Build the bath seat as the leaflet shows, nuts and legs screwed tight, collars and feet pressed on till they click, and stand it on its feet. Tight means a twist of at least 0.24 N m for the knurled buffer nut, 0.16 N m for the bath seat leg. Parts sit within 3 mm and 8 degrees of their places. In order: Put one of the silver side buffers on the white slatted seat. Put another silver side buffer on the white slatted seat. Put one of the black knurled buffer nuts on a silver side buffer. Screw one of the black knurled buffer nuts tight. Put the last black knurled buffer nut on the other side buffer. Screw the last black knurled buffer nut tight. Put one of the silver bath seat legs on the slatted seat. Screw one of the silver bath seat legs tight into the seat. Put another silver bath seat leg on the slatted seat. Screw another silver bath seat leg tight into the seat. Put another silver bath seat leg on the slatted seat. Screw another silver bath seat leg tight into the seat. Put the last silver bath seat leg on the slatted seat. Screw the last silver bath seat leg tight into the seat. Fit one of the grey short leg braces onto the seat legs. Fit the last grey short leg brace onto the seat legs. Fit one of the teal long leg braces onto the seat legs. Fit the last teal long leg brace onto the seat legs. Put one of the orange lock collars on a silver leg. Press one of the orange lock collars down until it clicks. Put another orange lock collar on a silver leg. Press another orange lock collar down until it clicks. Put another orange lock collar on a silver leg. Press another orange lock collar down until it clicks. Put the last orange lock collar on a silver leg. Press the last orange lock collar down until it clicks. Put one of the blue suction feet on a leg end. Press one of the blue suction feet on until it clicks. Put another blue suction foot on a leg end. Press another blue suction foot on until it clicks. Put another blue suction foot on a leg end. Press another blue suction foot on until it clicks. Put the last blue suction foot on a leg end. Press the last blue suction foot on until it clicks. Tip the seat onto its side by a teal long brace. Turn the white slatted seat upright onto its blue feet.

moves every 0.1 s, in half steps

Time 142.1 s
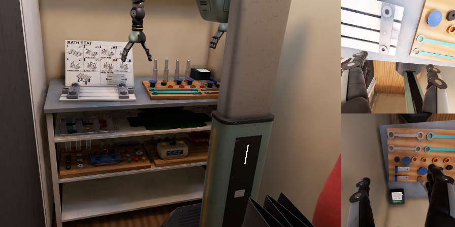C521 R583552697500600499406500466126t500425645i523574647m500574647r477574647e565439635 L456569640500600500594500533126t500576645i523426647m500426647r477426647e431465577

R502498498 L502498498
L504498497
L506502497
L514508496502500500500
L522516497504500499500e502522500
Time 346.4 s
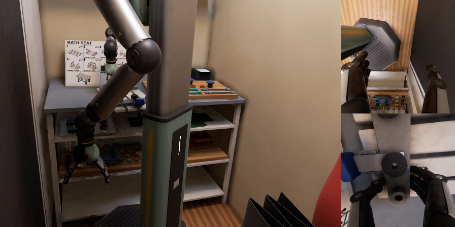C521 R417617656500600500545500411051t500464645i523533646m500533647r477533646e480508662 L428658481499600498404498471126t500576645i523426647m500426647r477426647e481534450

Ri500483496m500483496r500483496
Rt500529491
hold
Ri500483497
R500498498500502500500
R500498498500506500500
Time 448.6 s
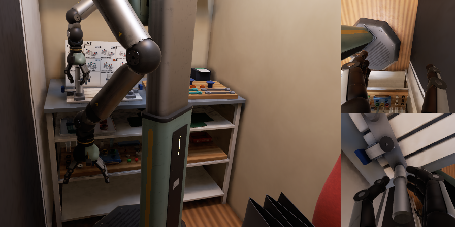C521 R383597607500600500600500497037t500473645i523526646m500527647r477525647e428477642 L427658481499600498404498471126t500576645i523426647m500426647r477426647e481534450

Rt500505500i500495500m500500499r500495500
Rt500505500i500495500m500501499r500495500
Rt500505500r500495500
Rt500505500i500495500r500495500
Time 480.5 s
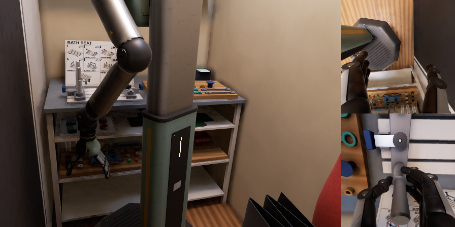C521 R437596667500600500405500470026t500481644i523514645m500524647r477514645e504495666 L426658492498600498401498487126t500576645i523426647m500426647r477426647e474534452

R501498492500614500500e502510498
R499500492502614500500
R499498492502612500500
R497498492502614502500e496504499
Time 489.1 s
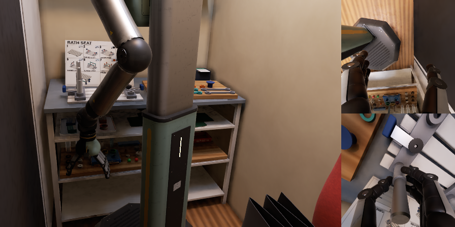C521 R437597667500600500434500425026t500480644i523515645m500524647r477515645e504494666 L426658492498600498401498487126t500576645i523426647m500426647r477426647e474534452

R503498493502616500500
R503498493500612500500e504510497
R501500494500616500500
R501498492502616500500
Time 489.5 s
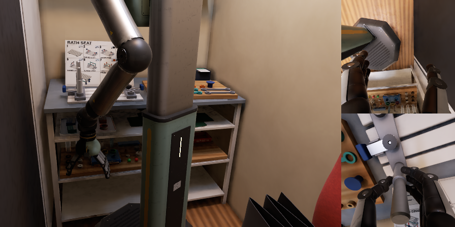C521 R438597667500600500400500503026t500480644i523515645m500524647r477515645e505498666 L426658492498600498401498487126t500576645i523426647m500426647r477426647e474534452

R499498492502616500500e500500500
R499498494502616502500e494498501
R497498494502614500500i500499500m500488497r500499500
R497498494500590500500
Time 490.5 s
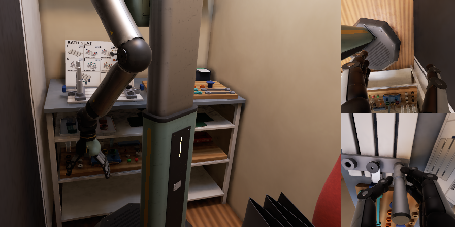C521 R437597666501600500454500589028t500480645i523514645m500525647r477514645e505500665 L426658492498600498401498487126t500576645i523426647m500426647r477426647e474534452

Ri500501500r500501500
Rt500499500i500502500m500501500r500502500
Rt500499500m500501500
Rt500497500i500504500m500503500r500504500
Rt500492500i500509501m500506500r500509501
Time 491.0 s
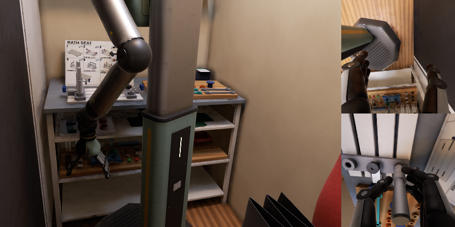C521 R437597666501600500454501589032t500477645i523517645m500527647r477517645e505500665 L426658492498600498401498487126t500576645i523426647m500426647r477426647e474534452

Rt500492500i500511501m500505499r500511501
Rt500494500i500509501m500502499r500509501
Ri500506501m500499499r500506501
Rm500498500
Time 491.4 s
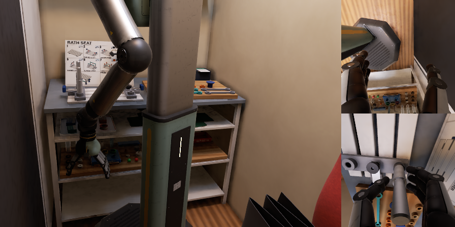C521 R437597666501600500454501589041t500471645i523527646m500530646r477526646e505500665 L426658492498600498401498487126t500576645i523426647m500426647r477426647e474534452

R502498498500492500500m500498500
R502498498500452500500
R502498500500408500500r500501500e501482506
R504498501500388500500
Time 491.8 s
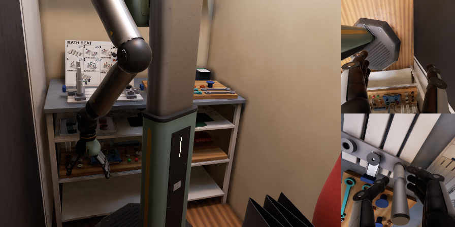C521 R438597666500600500419500559040t500471645i523527646m500529647r477527646e505498665 L426658492498600498401498487126t500576645i523426647m500426647r477426647e474534452

R504498501500384500500
R502498500498384498500
R500498502498384498500e493480505
R500498502498386500500
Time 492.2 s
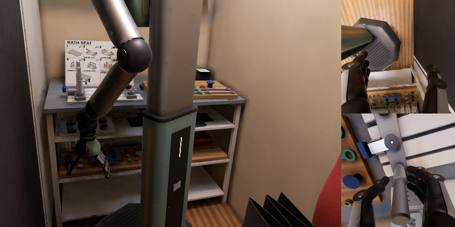C521 R438597667500600500403500475040t500471645i523527646m500528647r477528646e504495666 L426658492498600498401498487126t500576645i523426647m500426647r477426647e475534452

R500498502500382500500
R498498502500384500500
R498498500500384498500e486480504
R496498501500384498500
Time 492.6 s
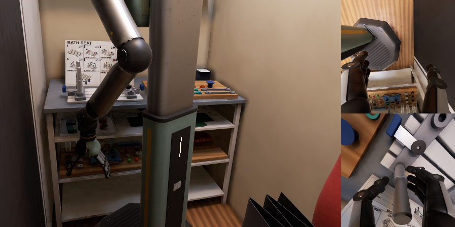C521 R437597667501600500458500409040t500471645i523527646m500528647r477528646e502491667 L426658492498600498401498487126t500576645i523426647m500426647r477426647e475534452

R496498499498386500500
R496498499498384500500
R496496499500384500500
R495498495500386498500e484476502
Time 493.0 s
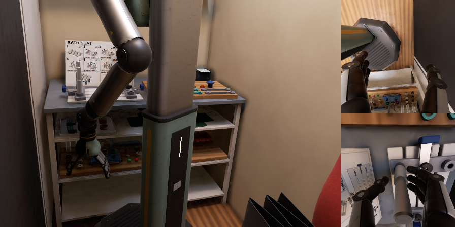C521 R436597667500600500543500410040t500471645i523527646m500529647r477528646e500488668 L426658492498600498401498487126t500576645i523426647m500426647r477426647e475534452

R495498495500392500500
R497498496500434500500
R500498498500476500500m500499500
hold
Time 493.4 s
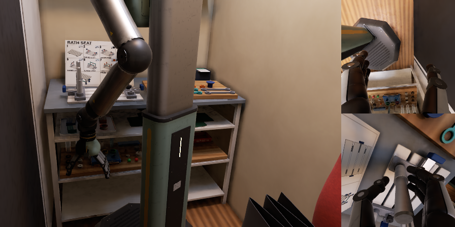C521 R436597667500600500576500435041t500471645i523527646m500529647r477528646e498485668 L426658492498600498401498487126t500576645i523426647m500426647r477426647e475534452

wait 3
Rt500503500i500497500m500499500r500497500
Rt500505500i500495500r500495500
Rm500499500
Rt500505500i500495500m500499500r500495500
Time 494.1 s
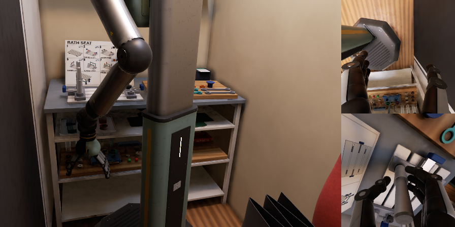C521 R436597667500600500575500434037t500475645i523523646m500529647r477524646e498485668 L426658492498600498401498487126t500576645i523426647m500426647r477426647e475534452

Rt500505500i500495500r500495500
Ri500495500
Rt500504500i500495500r500495500
Rt500504500i500495500r500495500
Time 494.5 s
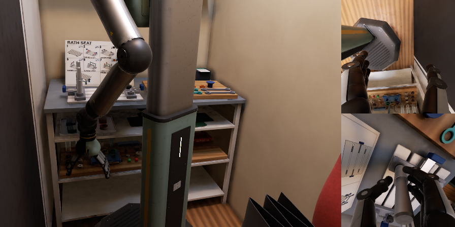C521 R436597667500600500575500434032t500479645i523518646m500529647r477519646e498485668 L426658492498600498401498487126t500576645i523426647m500426647r477426647e475534452

Rt500504500i500495500
Rt500504500i500495500r500495500
Rt500504500i500495500r500495500
Rt500504500i500495500
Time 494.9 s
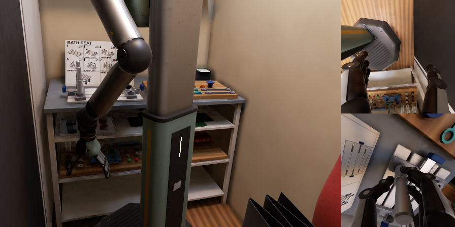C521 R436597667500600500575500434029t500482645i523512647m500529647r477513646e498485668 L426658492498600498401498487126t500576645i523426647m500426647r477426647e475534452

Rt500499500i500495500r500495500
Ri500495500r500495500
Ri500495500r500495500
Ri500495500r500495500
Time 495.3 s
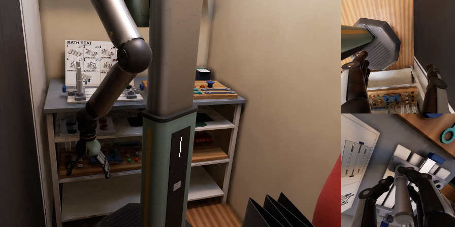C521 R436597667500600500575500434030t500481645i523507647m500529647r477508647e498485668 L426658492498600498401498487126t500576645i523426647m500426647r477426647e475534452

Ri500499500r500498500
Rt500510497i500496498m500494499r500496498
Rt500517493i500493496m500491497r500494496
Rt500513495i500495497m500493498r500496497
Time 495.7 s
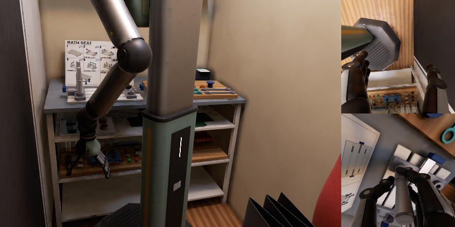C521 R436597667500600500575500434026t500485644i523503645m500529647r477503644e498485668 L426658492498600498401498487126t500576645i523426647m500426647r477426647e475534452

R502498498500524500500t500513494i500496498m500490498r500496498
R504496499500568500500t500514493m500486497r500497499
R506496499502598502500t500517492i500498499m500485496r500496498
R506496499502606502500t500519491i500497499m500483496r500496498
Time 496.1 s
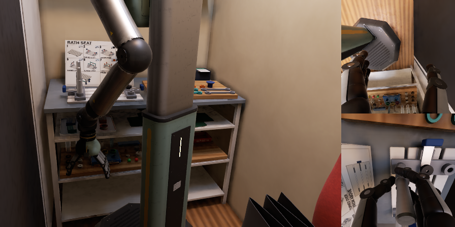C521 R437597668500600500531500405025t500486643i523501644m500529646r477500642e500487668 L426658492498600498401498487126t500576645i523426647m500426647r477426647e475534452

R506496499500606502500t500520490i500496498m500482495r500496498e512510498
R506496499500608502500t500521488i500496498m500480494r500496498
R504496497502590500500i500497499m500479494
R501496496502560500500t500521488m500477493r500497499
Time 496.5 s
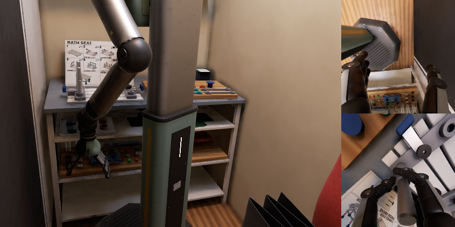C521 R438597668500600500460500408025t500488643i523498643m500531646r477496640e502490667 L426658492498600498401498487126t500576645i523426647m500426647r477426647e474534452

R499496496502538502500
R500496498502532500500i500499500m500476493
R500496498500530500500
R499496496500530500500
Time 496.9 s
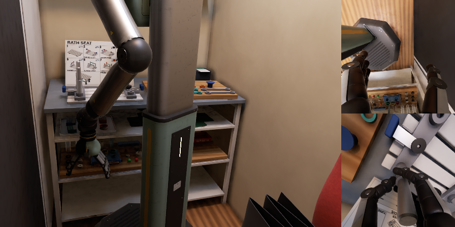C521 R438597668500600499439499421025t500488643i523498643m500531646r477494640e503492667 L426658492498600498401498487126t500576645i523426647m500426647r477426647e474534452

R499496496502530500500
R499496496502530500500
R501494496502532500500
R501496496502532500500t500521489i500500501m500475493r500499500
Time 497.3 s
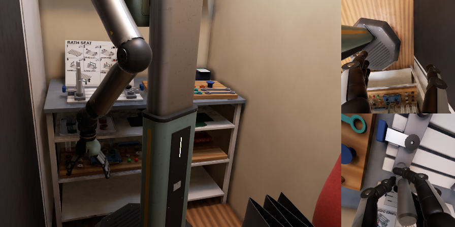C521 R439597668500600500422500437025t500488643i523498643m500531646r477494640e504493667 L426658492498600498401498487126t500576645i523426647m500426647r477426647e474534452

R499496496502530500500
R501494496502530500500
R501496496502532500500e502494502
R501496496500532500500r500498499
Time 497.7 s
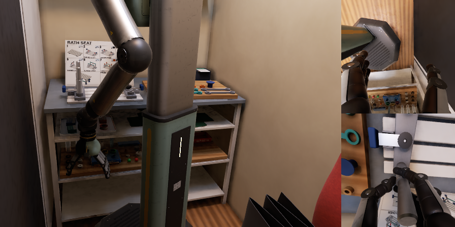C521 R439597667500600500410500457024t500489643i523498644m500531646r477494640e505493667 L426658492498600498401498487126t500576645i523426647m500426647r477426647e474534452

R499496496500530500500
R501496496502530500500
R501496496502526500500
R500496498500520500500t500521488m500473492
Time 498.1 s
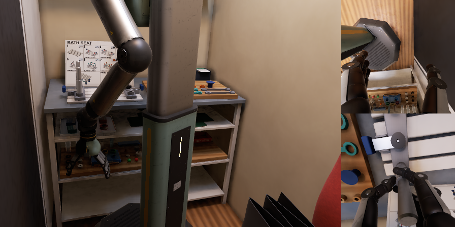C521 R439597667499600500403499476024t500489643i523498644m500531647r477493640e506494667 L426658492498600498401498487126t500576645i523426647m500426647r477426647e475534452

R500498498500500500500
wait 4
Rt500520490i500500501m500478494
Rt500510496i500500501m500487498
Rt500499500i500500499m500499500
Ri500500499m500500501r500501500
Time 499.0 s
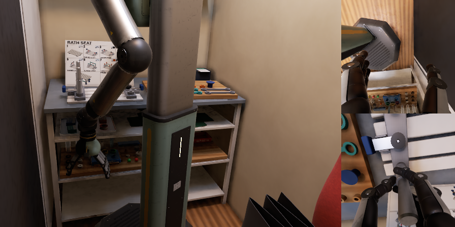C521 R439597667499600500403499474027t500487644i523499645m500532647r477492640e506494667 L426658492498600498401498487126t500576645i523426647m500426647r477426647e474534452

Ri500501499m500501500
Rt500500499i500502500r500502500
Rt500499499i500503500m500501499r500503500
Rt500494500i500508501m500505499r500509502
Rt500488501i500515501m500509499r500520505
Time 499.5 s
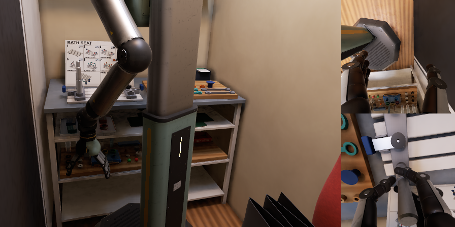C521 R439597667499600500403499474033t500484643i523503644m500535646r477497640e506494667 L426658492498600498401498487126t500576645i523426647m500426647r477426647e474534452

Rt500485502i500523502m500511500r500529506
Rt500486501i500530501m500510500r500525505
Ri500530500m500506500r500521503
Ri500513500m500502500
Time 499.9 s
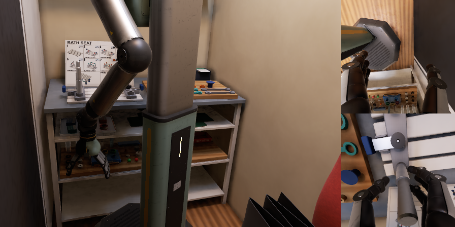C521 R439597667499600500403499474058t500470645i523533645m500546646r477525646e506494667 L426658492498600498401498487126t500576645i523426647m500426647r477426647e475534452

Rt500497500i500501501m500499500
Rm500498500
Rm500497500
Rm500497500
Ri500499500m500496500
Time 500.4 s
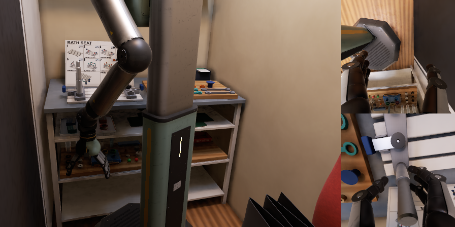C521 R439597667499600500403499474057t500469645i523531647m500543646r477530646e506494667 L426658492498600498401498487126t500576645i523426647m500426647r477426647e475534452

hold
Rm500496500
hold
Rm500497500
Rm500497500
Rm500496500
hold
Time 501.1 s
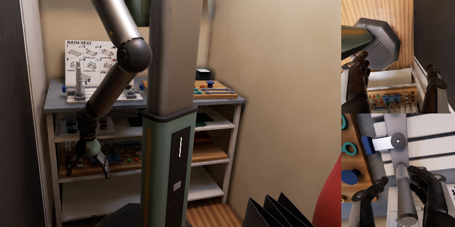C521 R439597667500600500403499474051t500469645i523531647m500537646r477530646e506494667 L426658492498600498401498487126t500576645i523426647m500426647r477426647e475534452

Rm500496500
hold
R502496498m500497500
Rm500497500
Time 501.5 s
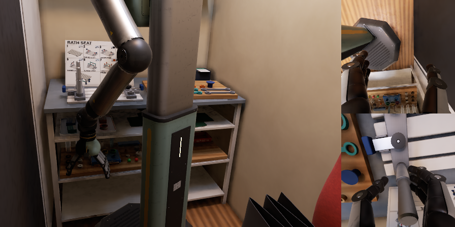C521 R439597667500600500403499474048t500469645i523531647m500534647r477530646e506494667 L426658492498600498401498487126t500576645i523426647m500426647r477426647e475534452

R500482498m500497500
R499458496m500497500
R499428496m500496500e505460509
R500400498e502428514
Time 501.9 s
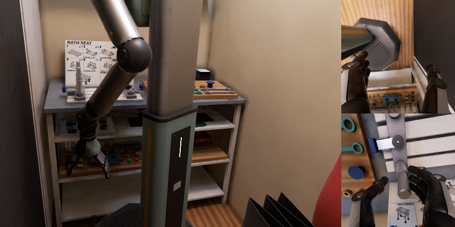C521 R439586667499600500403499474045t500468645i523531647m500531647r477530646e507490668 L426658492498600498401498487126t500576645i523426647m500426647r477426647e475534452

R513390508502488498500e510408513
R540396522502470498500e536410509
R573426539500450498500m500499500e570440497
R600458555498432498500e594474490
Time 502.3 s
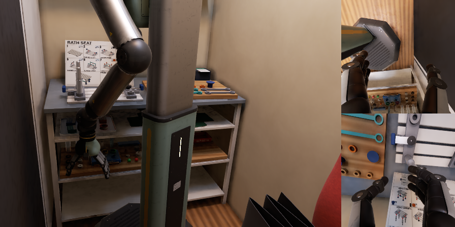C521 R450567674500600501415500448044t500468645i523531647m500530647r477530646e517472669 L426658492499600498401498487126t500576645i523426647m500426647r477426647e475535452

R611482566498422498500e594490481
R616494569498418498500e592496478
R611498566500418498500e581500475
R613498566500418498500e574498470
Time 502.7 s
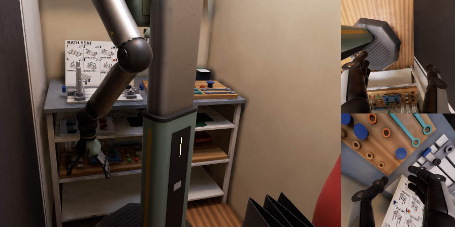C521 R475566690500600500460500408044t500468645i523531647m500530647r477530646e537471665 L426658492498600498401498487126t500576645i523426647m500426647r477426647e474534452

R615498565500416498500
R613498566502416498500
R611500564502418498500
R611500566500418498500
